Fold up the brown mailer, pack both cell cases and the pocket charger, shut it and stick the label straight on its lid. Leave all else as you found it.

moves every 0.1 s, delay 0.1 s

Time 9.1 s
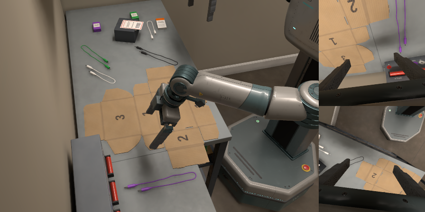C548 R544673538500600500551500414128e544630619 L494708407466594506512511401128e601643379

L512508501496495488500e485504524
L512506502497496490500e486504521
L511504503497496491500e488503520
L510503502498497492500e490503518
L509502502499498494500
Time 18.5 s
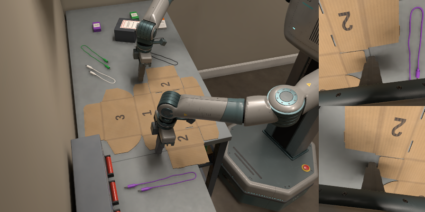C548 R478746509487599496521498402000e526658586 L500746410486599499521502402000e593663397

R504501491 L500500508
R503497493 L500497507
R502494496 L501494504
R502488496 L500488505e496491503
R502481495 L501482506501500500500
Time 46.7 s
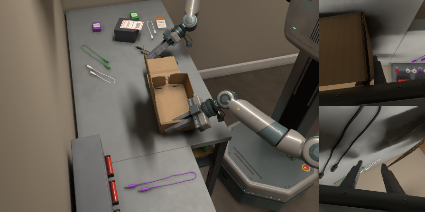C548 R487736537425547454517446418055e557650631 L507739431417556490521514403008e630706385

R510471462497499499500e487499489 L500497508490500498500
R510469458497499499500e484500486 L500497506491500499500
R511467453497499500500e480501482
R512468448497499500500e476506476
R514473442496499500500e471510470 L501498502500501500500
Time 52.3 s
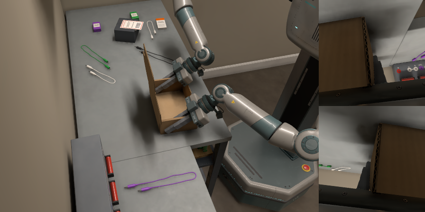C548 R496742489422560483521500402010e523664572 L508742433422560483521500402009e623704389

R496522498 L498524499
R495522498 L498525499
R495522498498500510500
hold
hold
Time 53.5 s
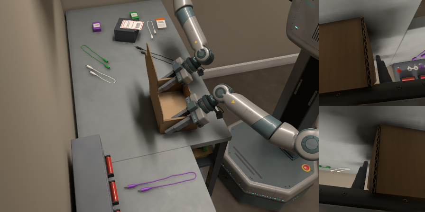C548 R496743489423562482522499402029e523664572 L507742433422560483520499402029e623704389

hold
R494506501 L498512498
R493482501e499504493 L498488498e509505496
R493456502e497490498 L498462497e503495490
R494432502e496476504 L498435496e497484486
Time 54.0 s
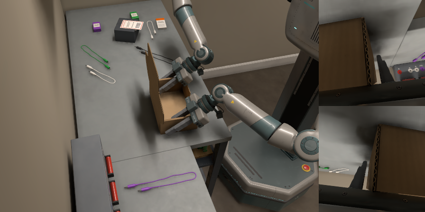C548 R496741489423561482522499403030e523663573 L508742433423561484520500402029e623704388

R501425514499501507500e499466519 L511423492499500508500e498476479
R505435533500501501500e506462540 L530432484500500502500e507474470
R505457553501500496500e516464561 L545452472501500498500e521477462
R504478566502500492500 L556471462501499494500e533481456
R505492574503500489500 L563486457501499492500e543483454
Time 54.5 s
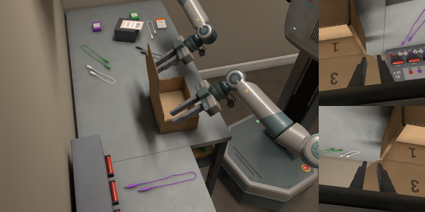C548 R495717500421558483521500402030e524650584 L516716427420557483521501402029e625695379

R506498578503500487500 L567492455501499491500e549483454
R506500579503499487500 L568494454502500490500e554481455
R507501580503499487500 L569495454502500490500e557479457
R507501579503499487500 L569495454502500490500e560476459
R506501579503500487500 L569495454502499490500e562473462
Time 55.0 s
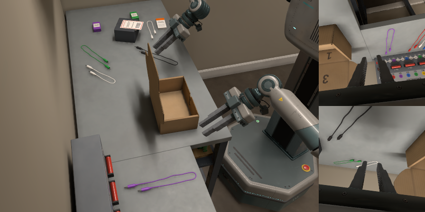C548 R497716532432572485523501403030e544641619 L542712409427566484522501402029e645688361

R504500579503500487500 L569495454502499490500e565468464
R503500579503500487500 L569495454502499490500e569466468
R502500579503499487500 L558496462502500491500
R500499579503499487500 L538497475
R496499579503499487500
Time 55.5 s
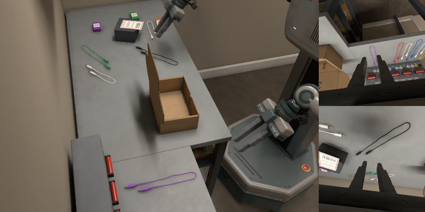C548 R497716564447584488523501403030e572640642 L568710392436575485523500403029e671676347

R491500579503500487500
R483500576503500487500e517499507
R474499571503500487500e500501500
R466501564503499487500
R461508556503499487500
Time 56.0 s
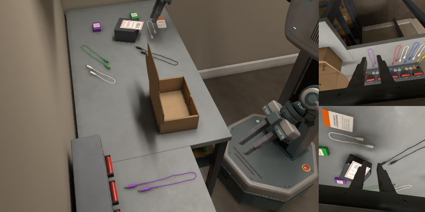C548 R490716595464593491524500403030e585640649 L570710390437577486522500403029e676673345

R466511542503499489500
R478509525
hold
hold
hold
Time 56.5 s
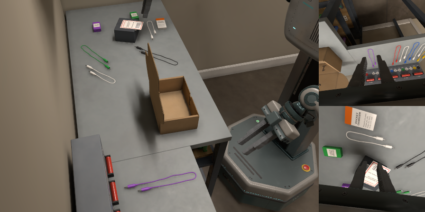C548 R480720609475597493525499403030e575639644 L570710390437577486522500403029e676673345

hold
B500499500
B499491499
B497478499
B495462498
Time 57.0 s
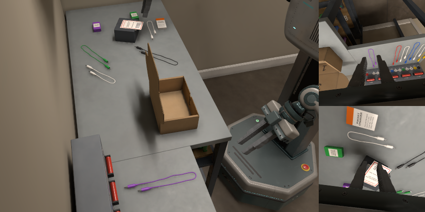C548 R479719610475597494525501403030e574639645 L570710391437577486522501403029e675673346

B494450497
B493444496
B493445496
B493451496
B495462497
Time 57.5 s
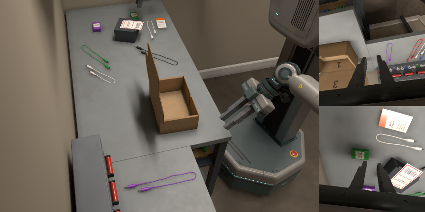C548 R469721639475597494524500403030e566639669 L557710419437577487521500402029e664673369

B497477499
hold
hold
hold
L501499501500500500500
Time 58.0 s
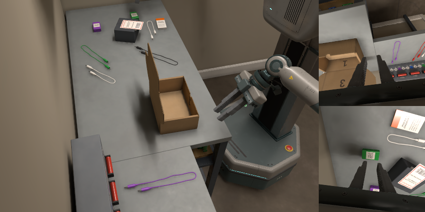C548 R467719646475597494523500403030e563639680 L554710425437577487521501402029e660673379

hold
hold
hold
hold
hold
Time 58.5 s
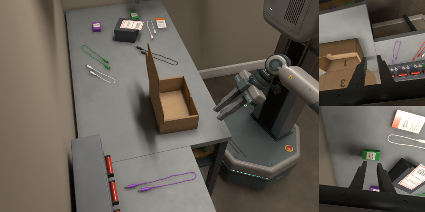C548 R467720647475597494523500403030e563639680 L554710427437577487521500402029e658673379

hold
hold
hold
R498514501500498500540
R495529502500496500540
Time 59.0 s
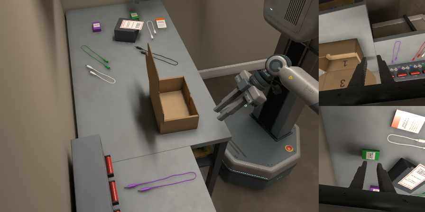C548 R467720646475597494523500403031e563639680 L554710426437577487521500402029e659673379

R492542503500494500540
R491546502500494500526
R491544501
R493541500
R495534499
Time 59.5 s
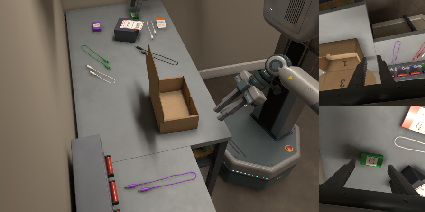C548 R463737647476597492530500405095e556640676 L554710426437577487521500402029e659673379

R496525499
R498514499
hold
R501501499
hold
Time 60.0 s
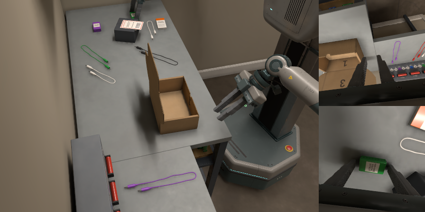C548 R462746647476597492530500405095e551641673 L554710426437577487521500402029e659673379

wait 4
R502498500
hold
hold
hold
R501498500500500500473
hold
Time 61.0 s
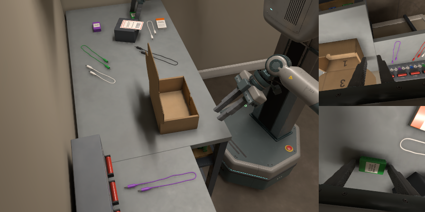C548 R462746647475597492530500405095e551641673 L554710426437577487521500402029e659673379

hold
hold
R501494499
R501472499500500500495
R502447499
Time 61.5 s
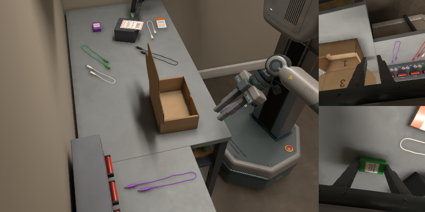C548 R462745647476597492530500405072e551641673 L554710426437577487521500402029e659673379

R504427495
R507423489
R514437470
R522457450500501500500
R528477435
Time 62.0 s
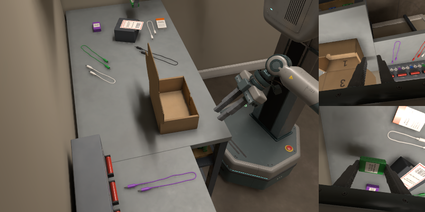C548 R464720641475597492530500405071e558638677 L554710426437577487521500402029e659673379

R532489427500501500500
R533495424
R534498423500501500500
R534499423
R534499423499501500500
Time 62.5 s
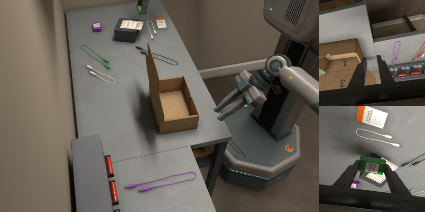C548 R477716612475597493528501404071e555638676 L554710426437577487521500402029e659673379

R534499423e463499474 Le499499500
R533499423499501500500e458497468
R533498423e453496461
R533498422e449496454
R531498423500501499500e447496446
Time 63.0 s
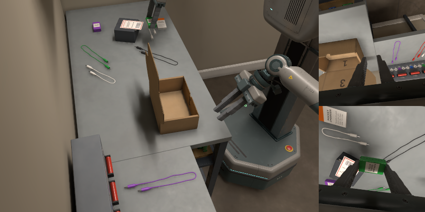C548 R490716581474596493527501404071e541638665 L554710426437577487521500402029e659673379

R530498422e446497439
R527498421499501500500e447498431
R525499421499501500500e450500425
R523498420e454500420
R521498419499501500500e459501415
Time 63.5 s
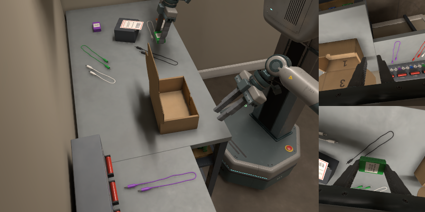C548 R501716549475597494525501403071e520636640 L554710426437577487521500402029e659673379

R518498419e465501412
R515498418500501500500e471501410
R512498418500501500500e478500411
R510497418e485501411
R508497418499501500500e491501414
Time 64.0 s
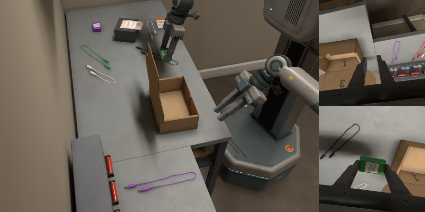C548 R507716516475597495524501403071e506636604 L554710426437577487521500402029e659673379

R505497418e497502417
R503497418499501501500e502502418
R501497418e507502420
R500497418499501501500e512502421
R499497418
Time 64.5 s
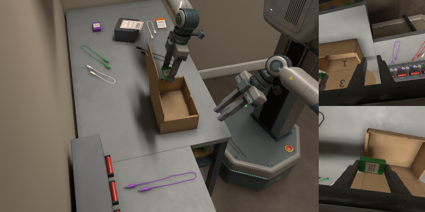C548 R509715482475597495522501402071e504637570 L554710426437577487521500402029e659673379

R498497419
R498497423499501501500
R498497445
R499498471
hold
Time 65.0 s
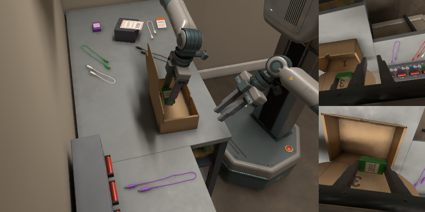C548 R509715452475597496521501402071e513638540 L554710425437577487521501402029e659673379

hold
hold
hold
hold
hold
